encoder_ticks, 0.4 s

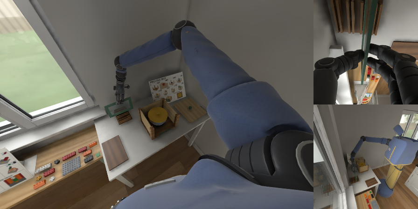R joints 98 19 -122 80 -46 26 -31, 869 13 235, -10 34 -94, -99 -16 4, 1, tips 0 -13 176, 15 11 177, -15 10 178. Torso joints 919. Base. Head -23 47. Camera 134 -36 913, 62 -27 -74, -40 -92 0
3165,2259,659,2956,1529,2342,1692,1,0,-13,176,15,11,177,-15,10,178,919,0,0,2048,1783,2584

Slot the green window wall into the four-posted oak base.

3248,2283,676,3004,1483,2394,1718,0,0,0,171,15,2,174,-15,-1,173,917,0,0,2048,1785,2583
